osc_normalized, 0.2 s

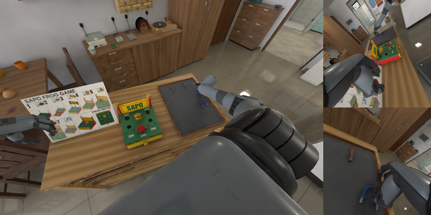R 506 -683 890, 0 0 -100, 68 -73 1, 7, tips 17 30 108, 25 63 108, 6 44 75, -13 40 67. L 514 256 1158, -2 0 -100, -17 98 0, 35, tips 17 -21 123, 26 -72 125, 6 -73 124, -15 -73 121. Base. Head -33 54. Camera 111 -40 1597, 49 -32 -81, -55 -84 0

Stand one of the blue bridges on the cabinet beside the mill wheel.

[0.000, -0.004, -0.072, 0.000, 0.000, 0.000, 0.85, 0.000, 0.000, 0.000, 0.000, 0.000, 0.000, 0.000, 0.000, 0.000, 0.000, 0.000, 0.000, 0.000, 0.000, 0.000, 0.000, 0.000, 0.000, 0.27, 0.000, 0.000, 0.000, 0.000, 0.000, 0.000, 0.000, 0.000, 0.000, 0.000, 0.000, 0.000, 0.000, 0.000, 0.000, 0.000, 0.000]
